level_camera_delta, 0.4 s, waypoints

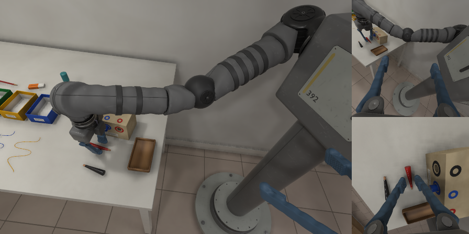R -218 583 346, -1 99 10, 22 -10 97, 26. L 239 294 133, -27 43 86, 90 -21 38, 124. Camera 608, 6 76 64, 100 -8 0

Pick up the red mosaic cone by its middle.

R500513500499500501474 L500500500
